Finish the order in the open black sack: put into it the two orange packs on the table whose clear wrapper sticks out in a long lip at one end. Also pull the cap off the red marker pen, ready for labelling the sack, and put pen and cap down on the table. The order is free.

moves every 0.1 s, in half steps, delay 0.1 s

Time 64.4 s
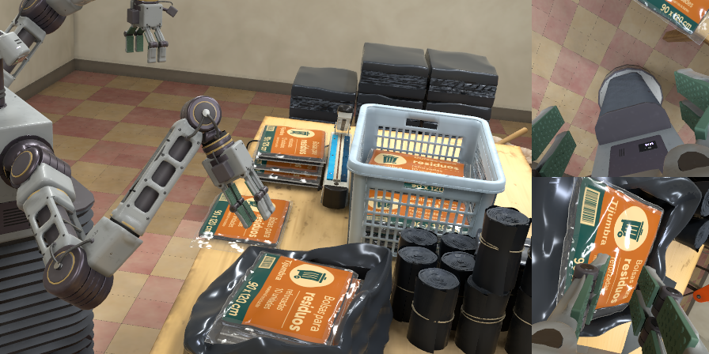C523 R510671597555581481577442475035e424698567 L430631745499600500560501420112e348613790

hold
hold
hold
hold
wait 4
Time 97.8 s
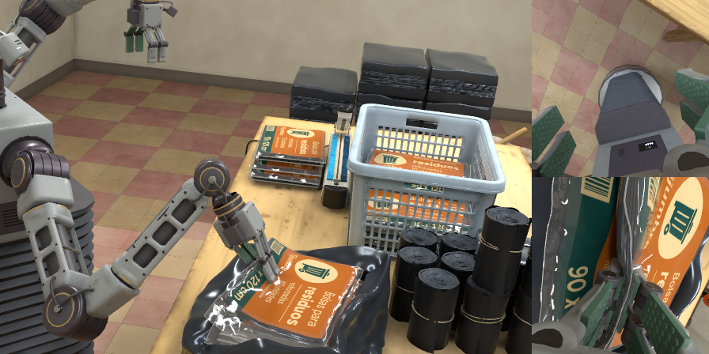C523 R517699586555581482577442475005e420726577 L430631745499600500560501420112e348613790

hold
hold
hold
hold
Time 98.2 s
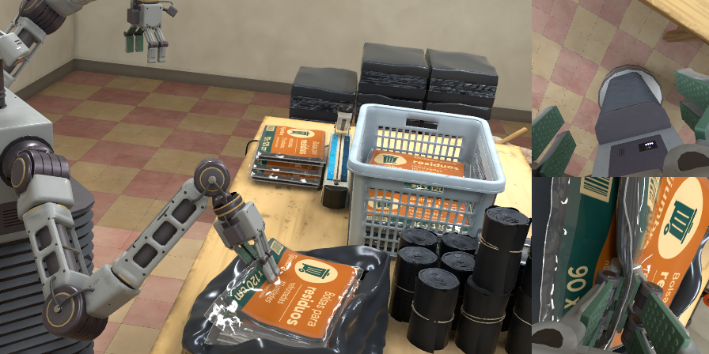C523 R517699586555581482577442475005e420726577 L430631745499600500560501420112e348613790

hold
hold
hold
hold
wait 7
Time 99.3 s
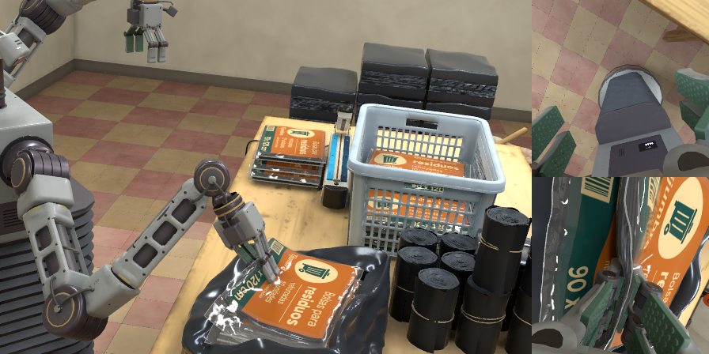C523 R517699586555581482577442475005e420726577 L430631745499600500560501420112e348613790

hold
hold
hold
hold
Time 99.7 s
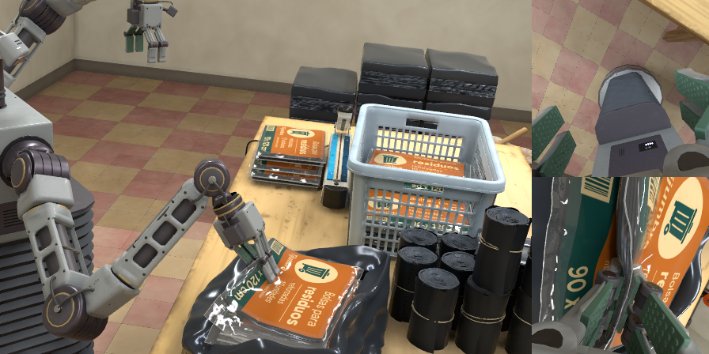C523 R517699586555581482577442475005e420726577 L430631745499600500560501420112e348613790

hold
hold
hold
hold
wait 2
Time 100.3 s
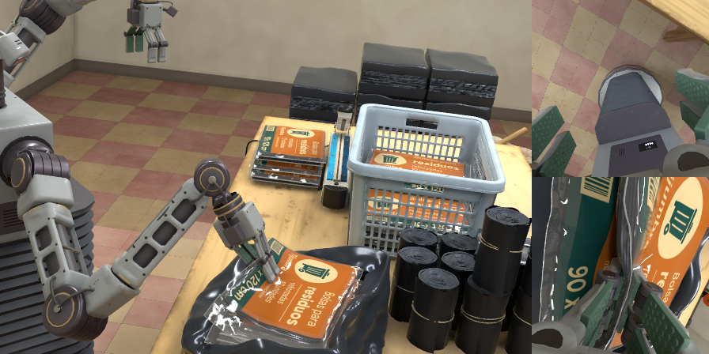C523 R517699586555581482577442475005e420726577 L430631745499600500560501420112e348613790

hold
hold
hold
hold
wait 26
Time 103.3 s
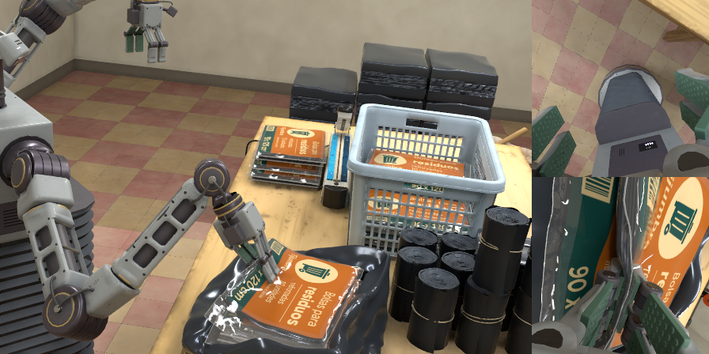C523 R517699586555581482577442475005e420726577 L430631745499600500560501420112e348613790

hold
hold
hold
hold
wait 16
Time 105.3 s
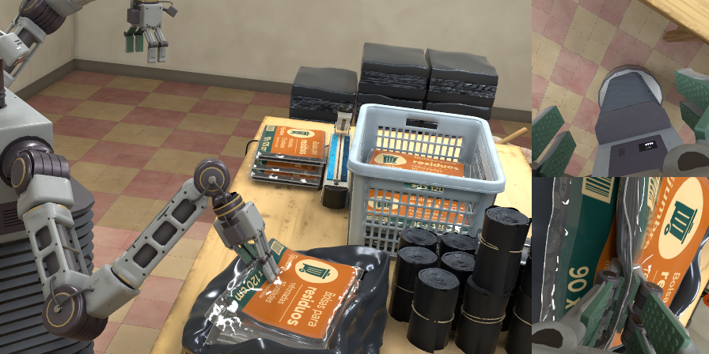C523 R517699586555581482577442475005e420726577 L430631745499600500560501420112e348613790

hold
hold
hold
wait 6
R498496500500500500529
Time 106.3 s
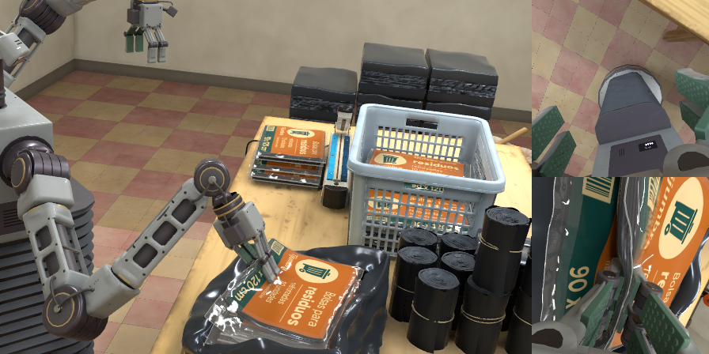C523 R517699586555581482577442475005e420726577 L430631745499600500560501420112e348613790

hold
hold
hold
hold
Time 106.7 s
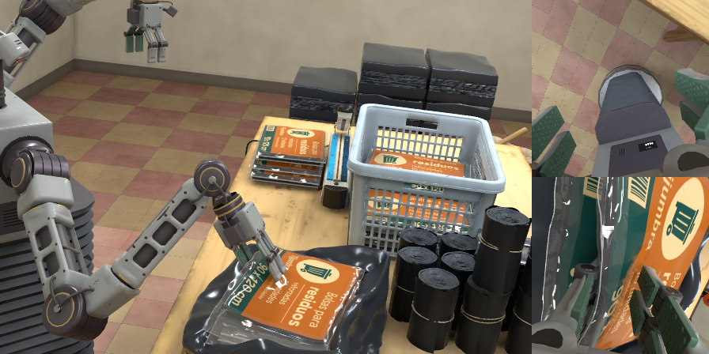C523 R518700586555581482577442475035e420726577 L430631745499600500560501420112e348613790

hold
R494490502
R484476504e496482486
R472460509e491466474
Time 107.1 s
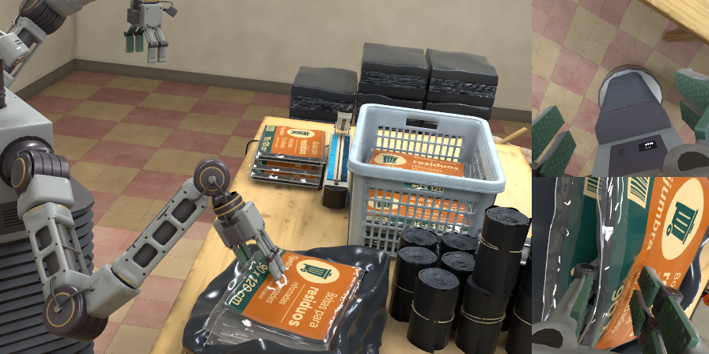C523 R517698586555581482577442475035e419725576 L430631745499600500560501420112e348613790

R464446511e491456468
R464438519e497446466
R475428531e507426464
R491420546e519408468
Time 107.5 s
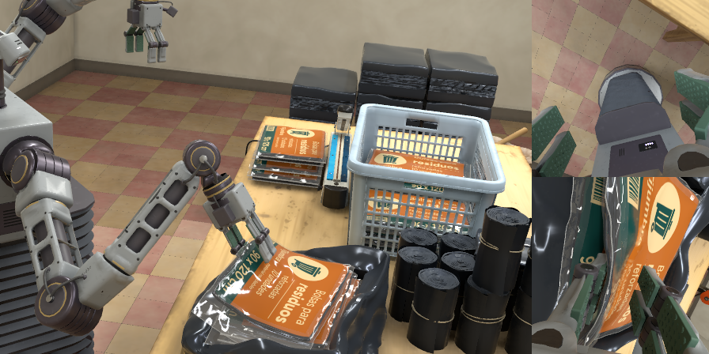C523 R511687590556581481577441475035e418714569 L430631745499600500560501420112e348613790

R509422558e538408483
R519434558e548424499
R519452544
R513466530
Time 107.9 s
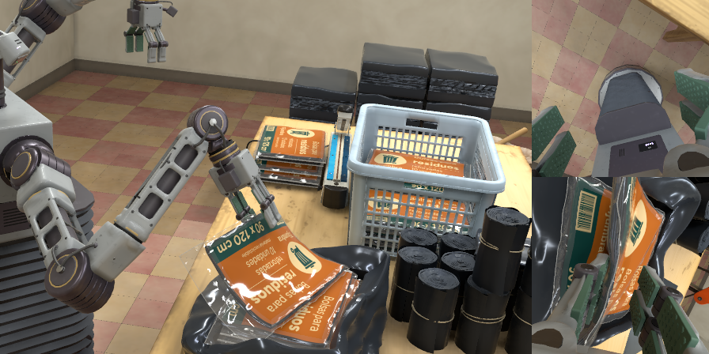C523 R514674601555581481577442475035e426698568 L430631746499600500560501420112e348613790

R504480514
hold
hold
hold
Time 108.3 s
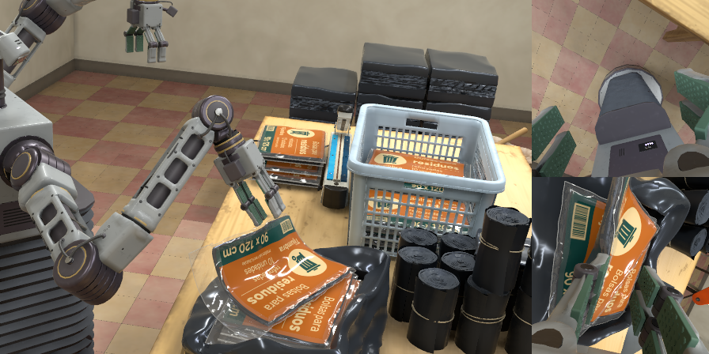C523 R515672603555581482577442475035e428696568 L430631745499600500560501420112e348613790

hold
hold
hold
hold
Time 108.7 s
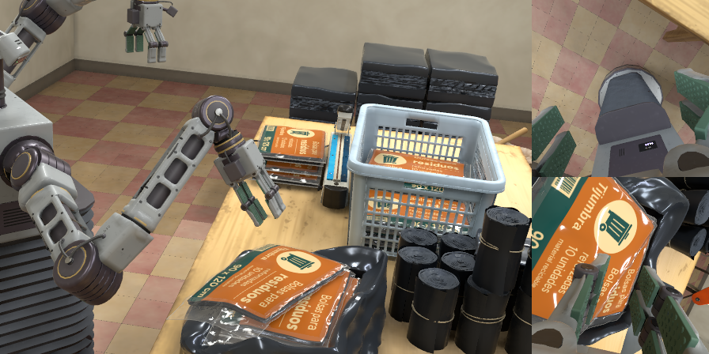C523 R515672603555581482577442475035e428696568 L430631745499600500560501420112e348613790

hold
hold
hold
hold
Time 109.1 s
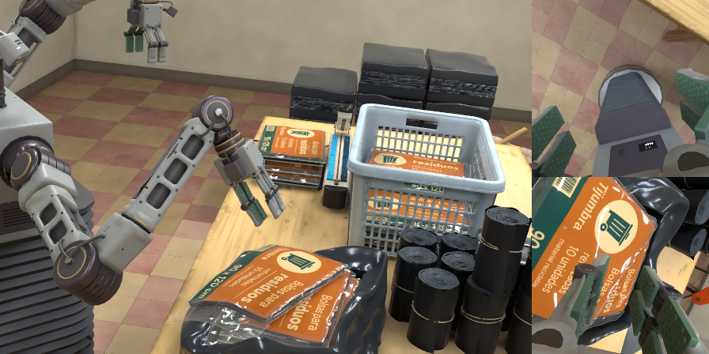C523 R515672603555581482577442475035e428696568 L430631745499600500560501420112e348613790

hold
hold
hold
hold
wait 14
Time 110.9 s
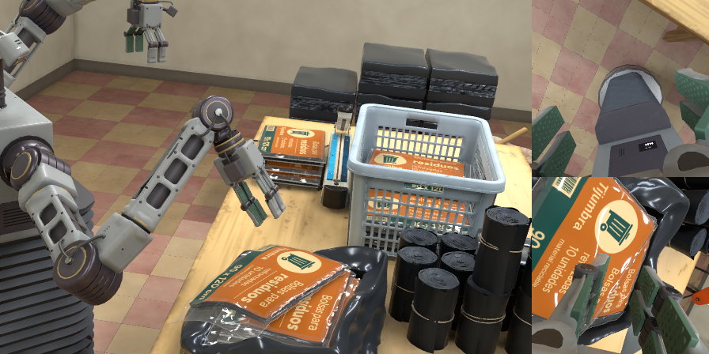C523 R515672603555581482577442475035e428696568 L430631745499600500560501420112e348613790

hold
hold
hold
hold
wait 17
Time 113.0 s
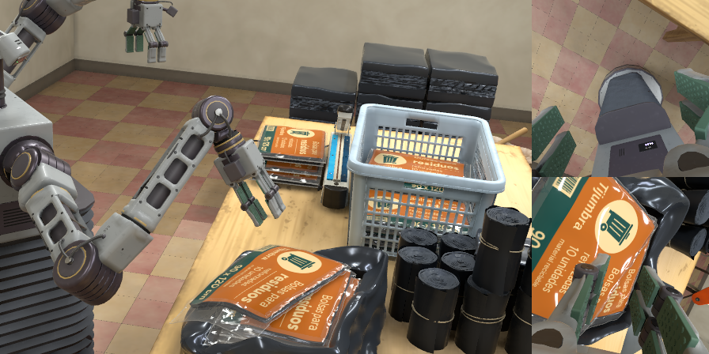C523 R515672603555581482577442475035e428696568 L430631745499600500560501420112e348613790

hold
hold
hold
hold
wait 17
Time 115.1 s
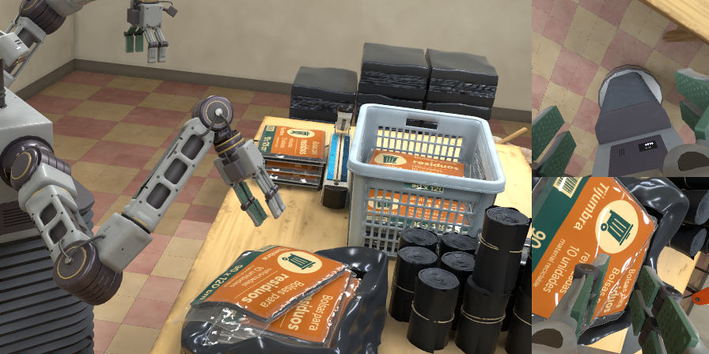C523 R515672603555581482577442475035e428696568 L430631745499600500560501420112e348613790

hold
hold
hold
hold
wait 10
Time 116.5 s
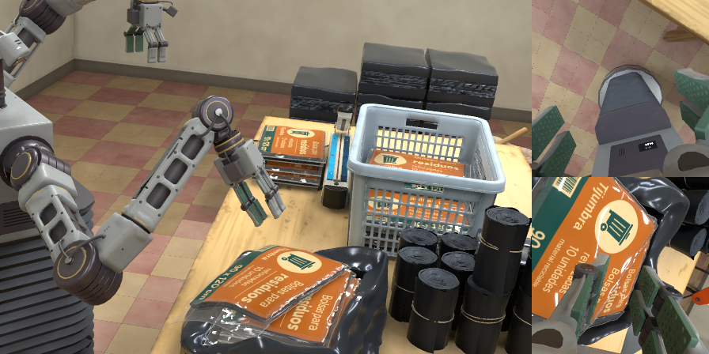C523 R515672603555581482577442475035e428696568 L430631745499600500560501420112e348613790

hold
hold
hold
hold
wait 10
